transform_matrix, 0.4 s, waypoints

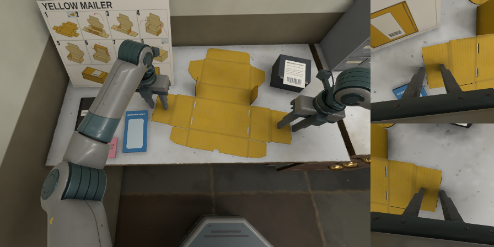R 621 -159 17, 2 9 -100, -20 -98 -9, 45. L 719 318 16, -2 -8 -100, -20 -98 9, 45. Base. Camera 383 211 636, 38 1 -92, -1 -100 -1
right matrix: 0.980 -0.198 0.017 0.621 -0.199 -0.976 0.086 -0.159 0.000 -0.087 -0.996 0.017; gripper: 0.045
left matrix: 0.980 -0.196 -0.021 0.719 -0.197 -0.977 -0.084 0.318 -0.004 0.086 -0.996 0.016; gripper: 0.045
base: 0.000 0.000 0.000

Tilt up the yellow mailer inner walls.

right matrix: 0.980 -0.198 0.019 0.624 -0.199 -0.976 0.085 -0.147 0.002 -0.087 -0.996 0.024
left matrix: 0.981 -0.194 -0.020 0.715 -0.195 -0.977 -0.084 0.305 -0.003 0.087 -0.996 0.024
